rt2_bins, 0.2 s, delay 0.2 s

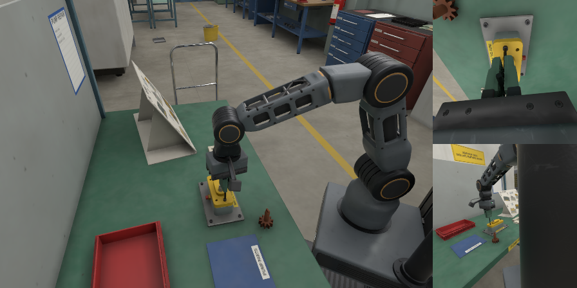R 444 232 129, 1 0 -100, 70 72 0, 4. Base. Camera 241 696 633, 36 -72 -59, -90 -44 -1

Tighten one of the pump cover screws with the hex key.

0 128 128 122 128 128 137 255 128 128 128
